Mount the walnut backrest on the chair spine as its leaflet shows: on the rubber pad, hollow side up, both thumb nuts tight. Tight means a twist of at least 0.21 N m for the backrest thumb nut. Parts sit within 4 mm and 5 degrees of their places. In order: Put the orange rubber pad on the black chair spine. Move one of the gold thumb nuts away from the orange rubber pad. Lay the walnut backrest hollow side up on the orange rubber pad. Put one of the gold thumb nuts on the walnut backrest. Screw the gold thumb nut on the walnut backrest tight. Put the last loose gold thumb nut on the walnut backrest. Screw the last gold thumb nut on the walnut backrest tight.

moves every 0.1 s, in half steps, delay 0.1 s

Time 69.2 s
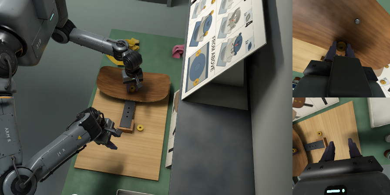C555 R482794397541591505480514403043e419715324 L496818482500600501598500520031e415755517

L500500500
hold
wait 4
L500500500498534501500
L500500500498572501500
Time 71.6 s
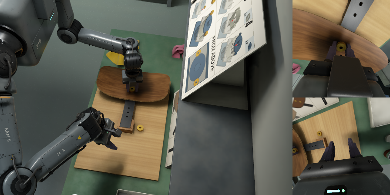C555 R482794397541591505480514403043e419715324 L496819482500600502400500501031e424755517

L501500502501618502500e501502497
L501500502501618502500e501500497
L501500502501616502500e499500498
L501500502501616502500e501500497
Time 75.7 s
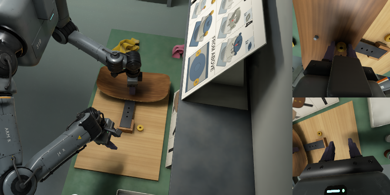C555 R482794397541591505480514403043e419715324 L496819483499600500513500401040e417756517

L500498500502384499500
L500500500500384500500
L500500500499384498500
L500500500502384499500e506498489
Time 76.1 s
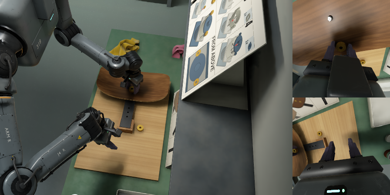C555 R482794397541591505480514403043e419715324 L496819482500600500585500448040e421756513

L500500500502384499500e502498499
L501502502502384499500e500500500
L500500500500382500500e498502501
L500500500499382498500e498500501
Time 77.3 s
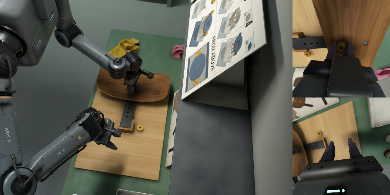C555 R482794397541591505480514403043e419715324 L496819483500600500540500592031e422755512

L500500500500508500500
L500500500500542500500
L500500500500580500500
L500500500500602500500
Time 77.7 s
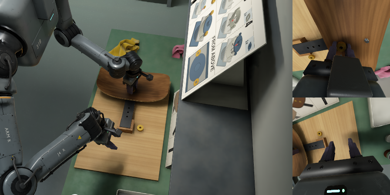C555 R482794397541591505480514403043e419715324 L496819482500600500566500575031e421756513

L500500500500614500500
L500500500500618500500
L500500500501618502500
L500500500501618502500
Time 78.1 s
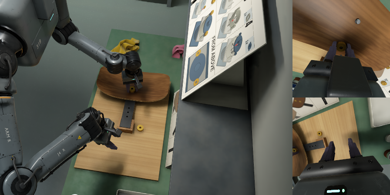C555 R482794397541591505480514403043e419715324 L496819482500600500600500509031e417756516

L501500502501618502500
L501500502501618502500
L501500502501616502500
L501500502501616502500
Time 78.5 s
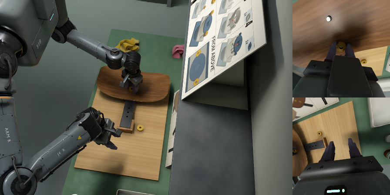C555 R482794397541591505480514403043e419715324 L496819482500600500569500428031e414755518

L501500502501618502500
L501500502501618502500
L500500500501618502500
L502500499503616501500
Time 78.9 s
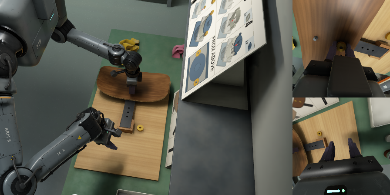C555 R482794397541591505480514403043e419715324 L496819483500600500475500403031e414755518

L502500499501616502500
L502500499500616500500
L502500499500618500500
L502500499500616500500
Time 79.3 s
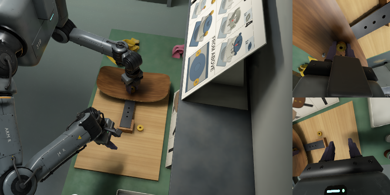C555 R482794397541591505480514403043e419715324 L496819483500600501414500448031e415756518

L502500499500616500500
L500500500501616502500e531498496
L500500500501618502500
L502500499501618502500
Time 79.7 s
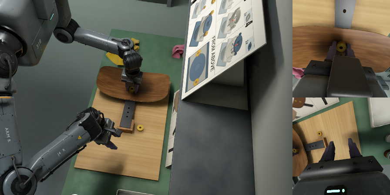C555 R482794397541591505480514403043e419715324 L496820483500600501406500534031e420755518

L502500499501616502500e525498498
L500500500501616502500e511500500
L500500500501616502500e501500497
L500500500501618502500e500500496
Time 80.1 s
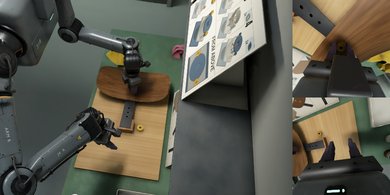C555 R482794397541591505480514403043e419715324 L496820482501600501478500598031e425755518

L500500500501618502500e499500496
L500500500501618502500e501500497
L500500500500612500500e504500499
L501500502500588500500e504502499
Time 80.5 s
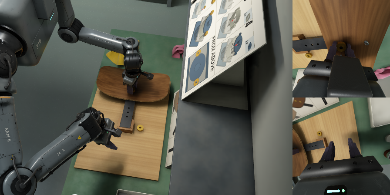C555 R482794397541591505480514403043e419715324 L496820482500600500553500585031e425755518

L501500502500558500500
L501500502500528500500
hold
hold
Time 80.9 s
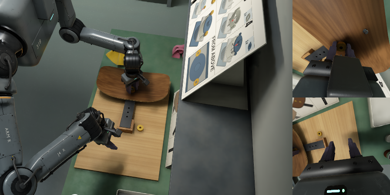C555 R482794397541591505480514403043e419715324 L496820482500600500580500560031e426755518

L501500502500500500515
L501500502500500500509
hold
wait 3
L499500498500494500500
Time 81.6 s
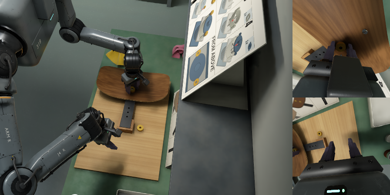C555 R482794397541591505480514403043e419715324 L496820483500600500580499560040e426755518

L499500498500468500500
L500500500500436500500
L500500500500408500500
L499500498500390500500
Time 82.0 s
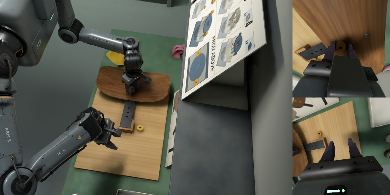C555 R482794397541591505480514403043e419715324 L496820483500600500563500578040e424755517

L499498498501384497500
L498500501501384497500
L501500502501384497500
L500500500499384498500
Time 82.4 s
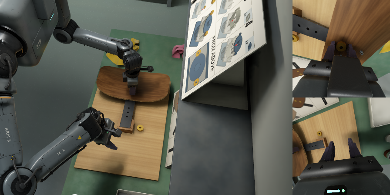C555 R482794397541591505480514403043e419715324 L496820483500600501482499598040e418756518

L500500500499384498500
L498500501502384499500
L500500500502384499500
L502500499499384498500
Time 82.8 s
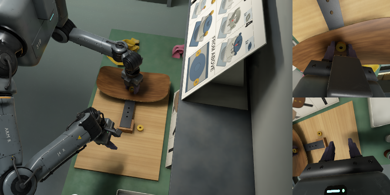C555 R482794397541591505480514403043e419715324 L496820483500600501412499548040e415755518

L500500500499384498500
L500500500502384499500
L500500500502384499500
L500500500499384498500
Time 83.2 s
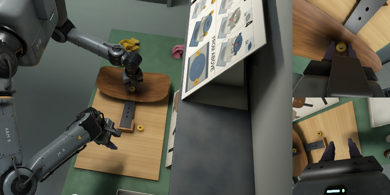C555 R482794397541591505480514403043e419715324 L496820483500600501408500462040e414755519

L500500500499382498500
L500500500500382500500e516500491
L500500500502384499500
L500500500502384499500
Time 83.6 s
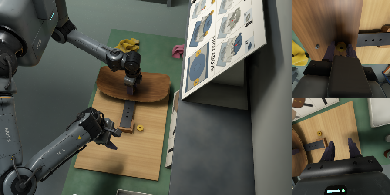C555 R482794397541591505480514403043e419715324 L496820483500600500472500404040e415756517

L500500500500384500500
L502498499500384500500
L500500500500384500500
L500500500502382499500
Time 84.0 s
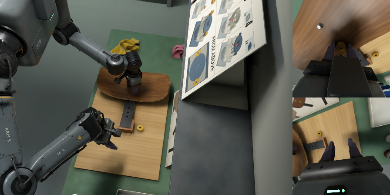C555 R482794397541591505480514403043e419715324 L496819482499600500557501418040e419756514

L500500500502384499500e515498483
L502500499502384499500e505500491
L500502500500384500500e499500498
L500500500499388498500e499500498
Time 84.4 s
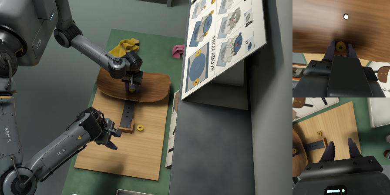C555 R482794397541591505480514403043e419715324 L496820482500600500600500504040e422755511

L500498500501412497500e500500500
L500500500502442499460e501500502
L501500502500472500500
hold
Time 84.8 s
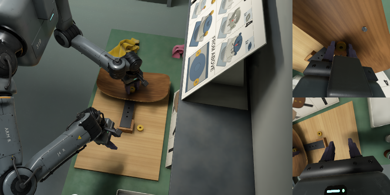C555 R482794397541591505480514403043e419715324 L496820483500600501581499558040e422755511

L500500500500500500500
hold
L500500500500500500500
L500500500500502500500
L500500500500520500500
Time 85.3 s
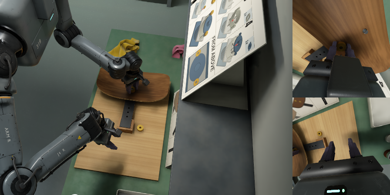C555 R482794397541591505480514403043e419715324 L496819482500600500580500559031e422755511

L500500500500542500500
L500500500500574500500
L500502500501602502500
L500502500501614502500
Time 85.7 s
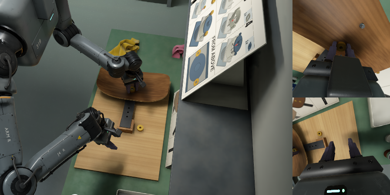C555 R482794397541591505480514403043e419715324 L496819482500600500595500531031e420755513

L500502500501616502500
L500502500501616502500
L500502500501616502500
L501502502501616502500
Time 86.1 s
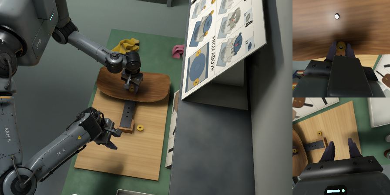C555 R482794397541591505480514403043e419715324 L496820482500600500585500447031e416755517

L501502502501616502500
L501502502501614502500
L500502500501616502500
L500502500501616502500
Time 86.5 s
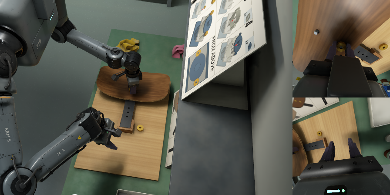C555 R482794397541591505480514403043e419715324 L496820482500600500514500401031e414755518

L500500500501616502500
L501500502501616502500
L500502500500614500500
L500500500500614500500
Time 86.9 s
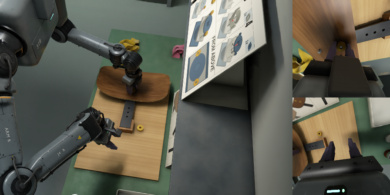C555 R482794397541591505480514403043e419715324 L496820483500600501424500435031e414755518

L500500500501614502500
L500500500501614502500
L500500500501614502500
L500502500501616502500
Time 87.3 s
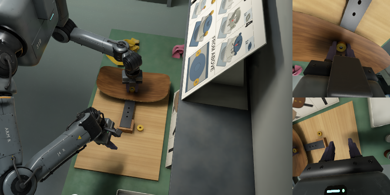C555 R482794397541591505480514403043e419715324 L496820483500600501400500505031e416755518

L500502500501616502500
L500502500501614502500
L500502500501614502500
L500500500501614502500e530498499
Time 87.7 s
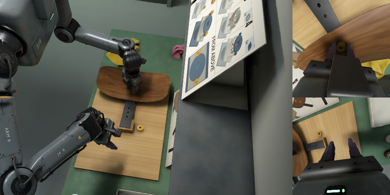C555 R482794397541591505480514403043e419715324 L496820482501600501440500580031e421755518

L501500502501614502500e517500500
L503500501501616502500e506500500
L501500502501614502500e501500497
L501500502501614502500e501502497
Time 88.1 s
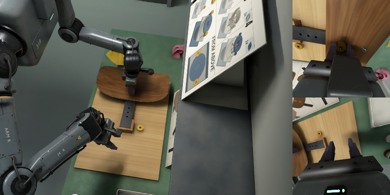C555 R482794397541591505480514403043e419715324 L496820482500600500524500597031e425755518

L501500502500610500500e506500500
L501500502500586500500
L503500501500558500500e515498505
L503500501500530500500
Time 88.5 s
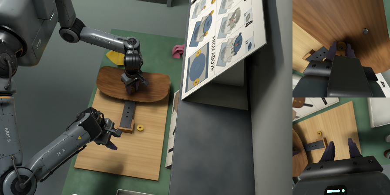C555 R482794397541591505480514403043e419715324 L496820482500600500585500553031e427755519

hold
hold
L501500502500500500500
hold
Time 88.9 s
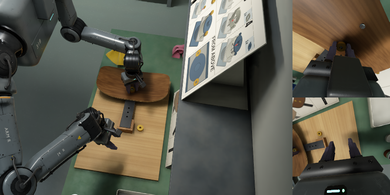C555 R482794397541591505480514403043e419715324 L496820482500600500592500540031e428755519

hold
hold
L501500502500498500514
L501500502500498500509
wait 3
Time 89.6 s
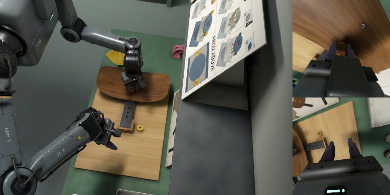C555 R482794397541591505480514403043e419715324 L496820482500600500592500540031e428755519

hold
L499500498500496500500
L499500498500464500500
L499500498500426500500
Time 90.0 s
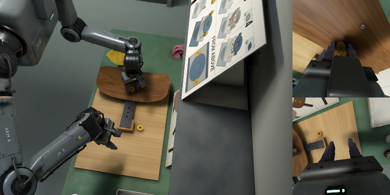C555 R482794397541591505480514403043e419715324 L496820483500600500591499541040e428755519

L499502498500400500500
L503500501501388497500
L501500502501384497500
L500500500499384498500
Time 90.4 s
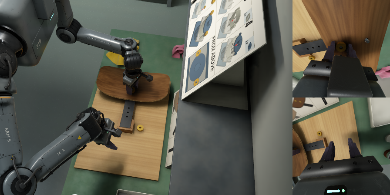C555 R482794397541591505480514403043e419715324 L496820483500600501544499590040e422755518

L499500498499384498500
L500498500501384497500
L500500500502384499500
L500500500500384500500
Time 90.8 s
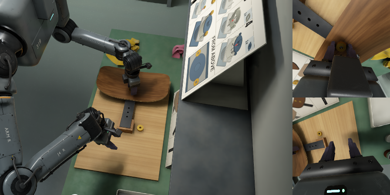C555 R482794397541591505480514403043e419715324 L496820483500600501447499585040e416755518

L500500500499384498500
L500500500501384497500
L500500500502384499500
L501500502502384499500
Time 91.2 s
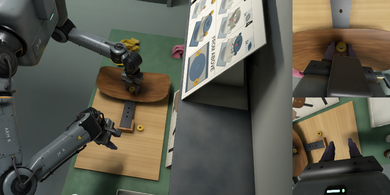C555 R482794397541591505480514403043e419715324 L496820482500600501403500523040e414755519

L500500500501384497500
L500500500501382497500
L500500500500384500500
L500500500500384500500
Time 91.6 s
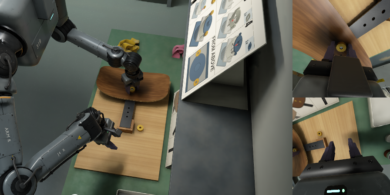C555 R482794397541591505480514403043e419715324 L496820483500600501428501430040e415755518

L500500500499384498500
L500500500501384497500e518500486
L500500500500384500500
L501500497500382500500
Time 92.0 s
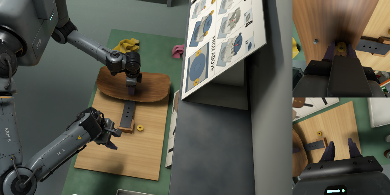C555 R482794397541591505480514403043e419715324 L496820483500600501498501400040e416755516

L500500500502384499500
L500500500502384499500
L500500500500384500500e517500483
L500500500500384500500e508500493
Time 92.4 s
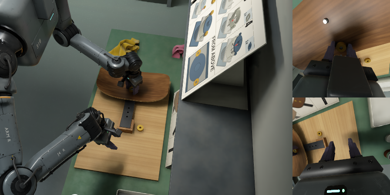C555 R482794397541591505480514403043e419715324 L496820483500600500577500436040e421755511

L501500502502384499500e504500499
L501500502502382499500e500500500
L500500500499382498500e499500498
L500500500499386498500e498502501
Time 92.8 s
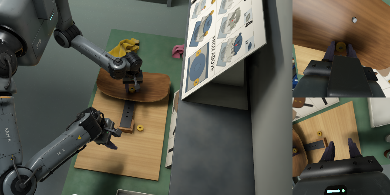C555 R482794397541591505480514403043e419715324 L496820483500600501598500520040e422755510

L499500498500406500500e497500503
L500500500500436500460
L500500500500466500500
L501500497500488500500
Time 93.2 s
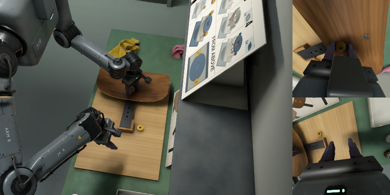C555 R482794397541591505480514403043e419715324 L496820483500600500563500578040e421755510

L500500500
hold
hold
L501500502500502500500
L501500502500516500500
